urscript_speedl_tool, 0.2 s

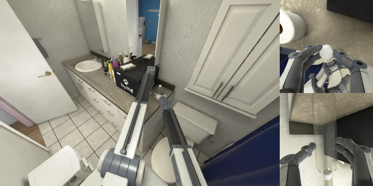R 201 653 744, 1 36 93, -100 1 1, 48, tips 0 -34 145, 12 30 146, -12 32 147. L 96 628 729, 0 100 0, 50 0 87, 23, tips 0 22 145, 12 -17 146, -12 -18 146. Camera 790, 0 66 75, 100 0 0

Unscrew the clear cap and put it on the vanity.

speedl(in_tool([-0.006, -0.068, 0.088, 0.10, -0.01, 0.05]), a=5) # right
rq_move(187) # right
set_thumb([0.000, 0.000, 0.000]) # right
set_index([0.000, 0.000, 0.000]) # right
set_middle([0.000, 0.000, 0.000]) # right
speedl(in_tool([0.003, 0.000, 0.282, 0.00, 0.00, 0.00]), a=5) # left
rq_move(239) # left
set_thumb([0.000, 0.000, 0.000]) # left
set_index([0.000, 0.000, 0.000]) # left
set_middle([0.000, 0.000, 0.000]) # left
